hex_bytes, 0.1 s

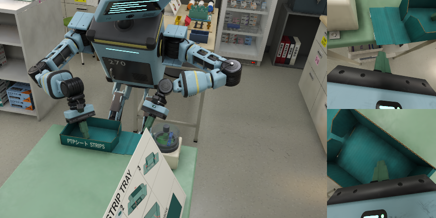R -276 807 972, 26 91 -33, -78 -1 -63, 0. L -28 818 1043, -37 72 -59, -85 -1 52, 0. Base. Camera 824, 3 56 83, 100 -6 0

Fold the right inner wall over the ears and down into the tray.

800800800800800800FFF8027FC804800800800FFF800800800
